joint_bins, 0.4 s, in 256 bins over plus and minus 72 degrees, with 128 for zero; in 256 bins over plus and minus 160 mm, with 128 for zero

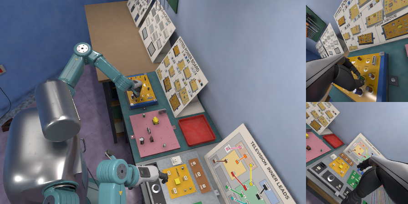R joints 137 65 -73 130 98 -102 65, 404 -252 1120, 0 0 -100, 100 0 0, 96, tips 15 -12 123, 21 106 124, 4 106 125. L joints 130 63 -121 124 58 -90 109, 512 358 905, 3 4 -100, -67 -74 -5, 5, tips 15 -34 124, 16 -62 125, 7 -45 63. Torso joints 195. Base. Camera 318 -536 1916, 20 61 -76, 96 -28 3

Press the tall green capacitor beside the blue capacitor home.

128 128 128 128 128 128 128 255 128 128 128 128 128 128 128 128 128 130 129 130 128 130 128 123 19 128 130 128 128 128 128 128 129 133 128 128 128 128
